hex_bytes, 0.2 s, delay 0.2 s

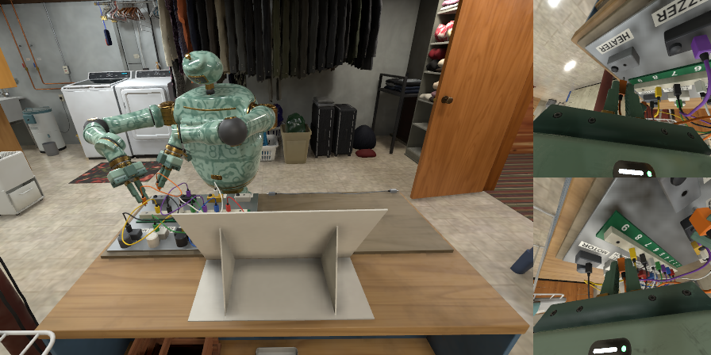R -449 432 759, 47 82 -33, 58 -1 81, 12. L -429 433 872, -41 82 -40, 70 0 -71, 12. Base. Camera 537, -1 43 90, 100 3 0

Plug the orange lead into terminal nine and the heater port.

80A80280C800800800FFF8027FF80F800800800FFF800800800
